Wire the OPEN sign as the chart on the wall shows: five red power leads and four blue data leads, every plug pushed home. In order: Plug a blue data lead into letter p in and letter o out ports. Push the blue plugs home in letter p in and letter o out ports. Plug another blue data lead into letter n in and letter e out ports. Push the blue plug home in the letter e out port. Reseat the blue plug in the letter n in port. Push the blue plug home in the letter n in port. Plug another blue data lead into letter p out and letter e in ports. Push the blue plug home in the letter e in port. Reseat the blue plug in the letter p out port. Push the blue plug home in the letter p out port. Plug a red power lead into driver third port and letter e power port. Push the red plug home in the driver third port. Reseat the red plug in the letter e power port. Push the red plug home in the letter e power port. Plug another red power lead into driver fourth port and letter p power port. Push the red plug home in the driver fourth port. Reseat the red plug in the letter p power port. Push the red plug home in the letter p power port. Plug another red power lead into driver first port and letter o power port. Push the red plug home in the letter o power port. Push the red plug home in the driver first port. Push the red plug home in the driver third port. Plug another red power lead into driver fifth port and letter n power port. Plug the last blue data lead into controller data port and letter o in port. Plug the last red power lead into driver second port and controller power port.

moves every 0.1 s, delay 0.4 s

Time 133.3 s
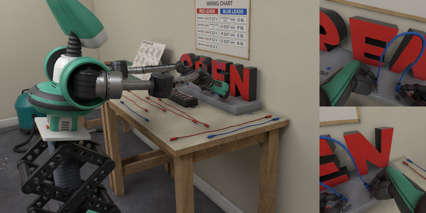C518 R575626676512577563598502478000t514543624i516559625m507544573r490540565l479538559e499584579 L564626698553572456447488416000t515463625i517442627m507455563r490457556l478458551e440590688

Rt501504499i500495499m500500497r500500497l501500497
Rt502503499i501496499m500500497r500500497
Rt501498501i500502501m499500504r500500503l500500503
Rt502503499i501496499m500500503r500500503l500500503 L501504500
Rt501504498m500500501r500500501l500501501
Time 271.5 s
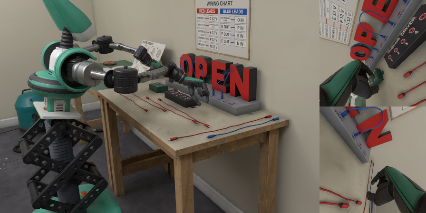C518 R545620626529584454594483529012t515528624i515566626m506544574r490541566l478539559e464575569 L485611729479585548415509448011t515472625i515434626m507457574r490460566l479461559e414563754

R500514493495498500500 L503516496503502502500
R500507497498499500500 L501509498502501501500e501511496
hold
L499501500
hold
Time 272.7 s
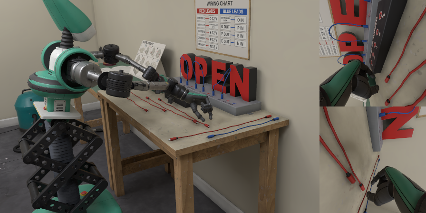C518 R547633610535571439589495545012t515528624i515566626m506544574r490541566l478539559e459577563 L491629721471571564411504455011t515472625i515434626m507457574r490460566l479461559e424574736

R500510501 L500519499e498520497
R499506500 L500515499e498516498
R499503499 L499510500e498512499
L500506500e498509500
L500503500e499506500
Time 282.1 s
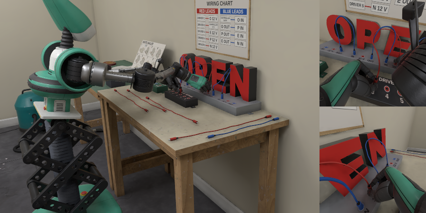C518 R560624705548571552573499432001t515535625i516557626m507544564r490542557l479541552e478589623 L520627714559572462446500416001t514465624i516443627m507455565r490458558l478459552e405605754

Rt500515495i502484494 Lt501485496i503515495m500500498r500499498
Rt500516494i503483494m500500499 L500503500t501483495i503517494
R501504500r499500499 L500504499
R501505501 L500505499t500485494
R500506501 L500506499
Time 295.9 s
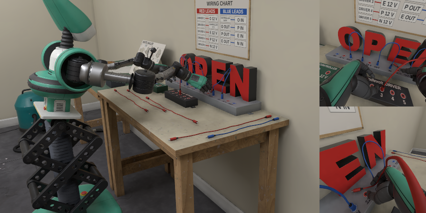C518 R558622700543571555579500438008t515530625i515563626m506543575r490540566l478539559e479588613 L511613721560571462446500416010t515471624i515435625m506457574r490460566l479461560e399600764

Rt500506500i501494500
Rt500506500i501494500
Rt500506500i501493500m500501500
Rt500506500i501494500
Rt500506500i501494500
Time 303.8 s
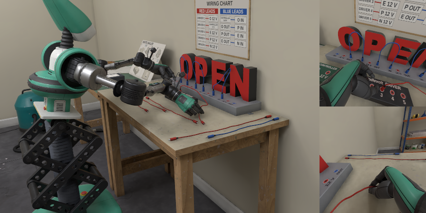C518 R545637645565571526537500407000t513541625i517550625m506545563r490543556l478542551e470591581 L511613721560571462446500416010t515471624i515435625m506457574r490460566l479461560e399600764

R493500503i498513500m500500506r500499507l501499504
R489500504m500500502r500500504
R486498505m500500502r500501503l500500502
R484496505i500501500m500500502l500500502
R484492505
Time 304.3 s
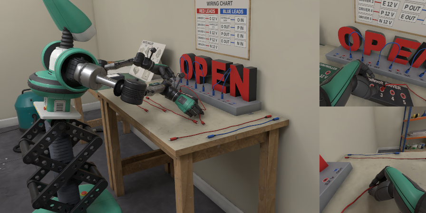C518 R544638646566571526537500407000t514537624i516557625m506543569r490540561l478540555e470590582 L511613721560571462446500416010t515471624i515435625m506457574r490460566l479461560e399600764

R485487504m500500502
R488480503l501500501
R491474502
R494471501
R497473501l500499500
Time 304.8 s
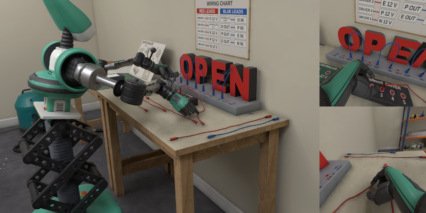C518 R537637648565571526537500407011t515529625i515565625m507544573r490540566l478540558e470590581 L511613721560571462446500416010t515471624i515435625m506457574r490460566l479461560e399600764

R499484501
R499495500
R500499500
hold
hold
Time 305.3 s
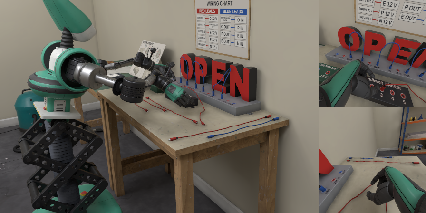C518 R532624650565571526537500407011t515528625i515565626m507543574r490540566l479539559e470587580 L511612721560571462446500416010t515471624i515435625m506457574r490460566l479461560e399600764

hold
hold
hold
hold
hold
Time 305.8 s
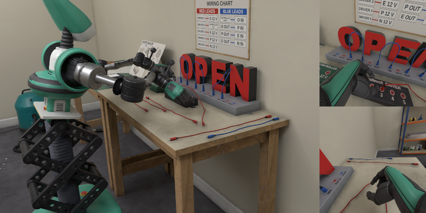C518 R532622650565571526537500407011t515528625i515565626m507543574r490540566l479539559e470587580 L511613721560571462446500416010t515471624i515435625m506457574r490460566l479461560e399600764

hold
hold
R501499497498498503500e500494498 L494497505
R503499493494497506500 L488493510
R504498490490495509500 L483490516
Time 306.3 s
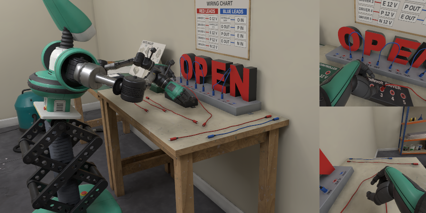C518 R532622650565571526537500407011t515528625i515565626m507543574r490540566l479539559e470587580 L511613721560571462446500416010t515471624i515435625m506457574r490460566l479461560e399600764

R505497489488494511500 L479489520
R506495488488494512500 L477488521
R506494487487494512500 L477487521
R506494487487493512500 L477488520e476491516
R506493488487493512500 L478488520
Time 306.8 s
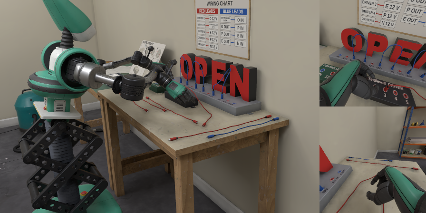C518 R533622647558578523542495409011t515528625i515565626m507543574r490540566l479539559e470585579 L506610725560571462446500416010t515471624i515435625m506457574r490460566l479461560e395599767

R506493488487494512500 L478487520
R506493489488494511500 L478488520
R506494488487494511500 L478489520
R507494488487494512500 L479489520
R506495488487494512500e504492506 L479488520
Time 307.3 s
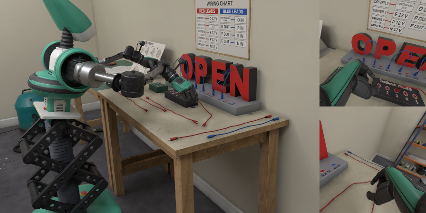C518 R535620640536593508555486418011t515528625i515565626m507543574r490540566l479539559e470581579 L494604737560571462446500416010t515471624i515435625m506457574r490460566l479461560e382596776

R506496488487493512500 L479488519
R506496488487493512500 L479489519e472486507
R506497488488494512500 L479488519
R506499488488494511500 L479488519
R506500488487494511500 L479489519
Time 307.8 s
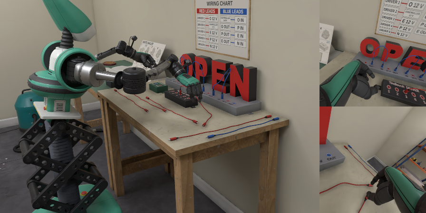C518 R538617632515598488568481429011t515528625i515565626m507543574r490540566l479539559e472578581 L482597748560571462446500416010t515471624i515435625m506457574r490460566l479461560e368592782

R506502488487494511500 L479489520
R506504488487493512500 L479488520
R505506487487493512500 L478488520
R505509488488494511500 L477488521
R505515488488494511500 L476486523
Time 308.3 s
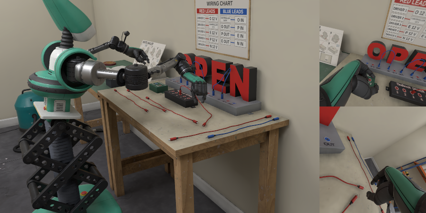C518 R541616625495594466580483443011t515528625i515565626m507543574r490540566l479539559e474576585 L471591758560571462446500416010t515471624i515435625m506457574r490460566l479461560e352584784

R505521489488493511500 L475486524
R504523492490494509500 L477487522
R502522495493496506500 L481489517
R500516497496498503500e501502504 L488493511
R500509499498499501500 L493497506
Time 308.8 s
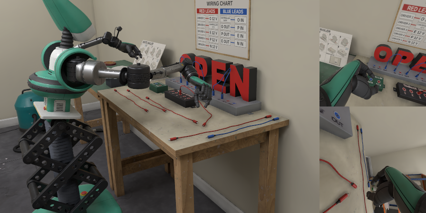C518 R543620617481580444589491456011t515528625i515565626m507543574r490540566l479539559e476577590 L458585770560571462446500416010t515471624i515435625m506457574r490460566l479461560e336576783

hold
L499499501
R500499500500500500500
hold
R500501500
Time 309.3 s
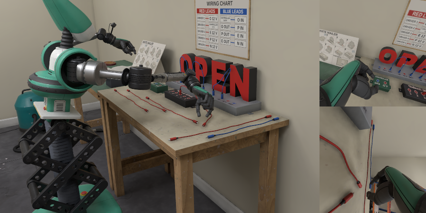C518 R544630614477571433593496463011t515528625i515565626m507543574r490540566l479539559e477579593 L450580778559571462446500416010t515471624i515435625m506457574r490460566l479461560e325569779

R501505500
R503509499
R502515499
R501519500500499500500
R500518500
R499513500
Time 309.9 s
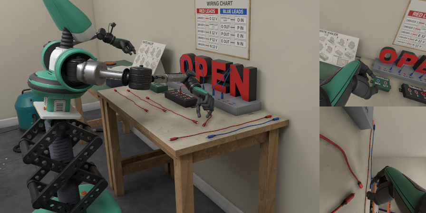C518 R544631614477570433593496463011t515528625i515565626m507543574r490540566l479539559e477580594 L450580778559571462446500416010t515471624i515435625m506457574r490460566l479461560e325569779

R499508499
R500504500
R500503500
hold
Rt503499500
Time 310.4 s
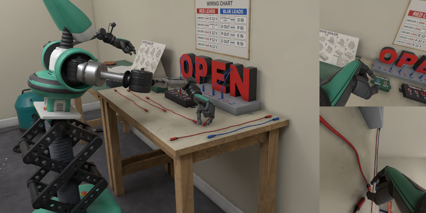C518 R545640614477570433593496464011t515528625i515565626m507543574r490540566l479539559e477583595 L450580778559571462446500416010t515471624i515435625m506457574r490460566l479461560e325569779

Rt504499500
Rt503503500i500497500
R500501499t503505500i501495500
Ri501494500
Rt503506500i501494500
Rt502505500i501493500
Rt502505500i501492499
Rt502505500i501491499
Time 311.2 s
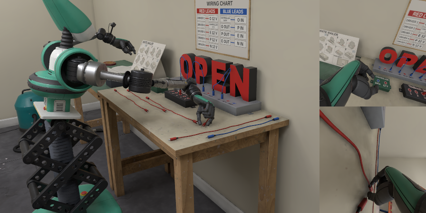C518 R545640614477570433593496464009t513529624i515564626m507543574r490540566l479539559e477584596 L450580778559571462446500416010t515471624i515435625m506457574r490460566l479461560e325569779

Rt502502499i501494498
Rt502508497i502489496m500500499r500500498l500501499
Rt503513495i503485494m500500497r500500497l501500497
Rt503516495i503483494l501501497
Rm500500497r500500497
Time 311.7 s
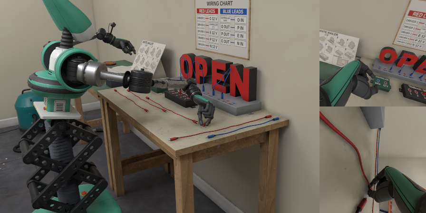C518 R545640614477570433593495464001t514535625i516559627m507543574r490540566l479539559e477583596 L450580778559571462446500416010t515471624i515435625m506457574r490460566l479461560e325569779

Rt502514495m500500497r500500497l501501498
Rm500500497l500500498
R499503500m500500497r500500497l500500498
hold
Rm500500497r500501497l500501498
